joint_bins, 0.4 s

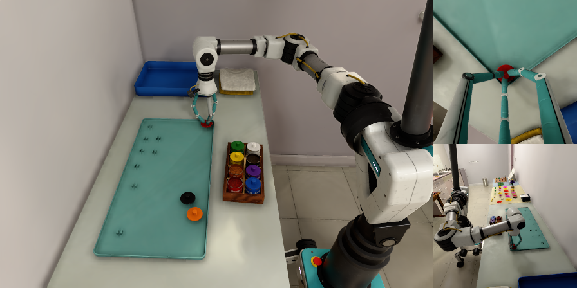R joints 106 77 -88 91 -90 94 -95, 549 -456 31, 0 0 -100, 33 -94 0, 8, tips 0 -8 198, 12 7 199, -8 4 199. Torso joints 169. Base. Camera 482 488 753, 2 -74 -67, -100 -3 0

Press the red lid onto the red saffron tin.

143 121 142 145 135 156 153 31 128 128 128 128 128 128 129 129 128 128 128 128 128
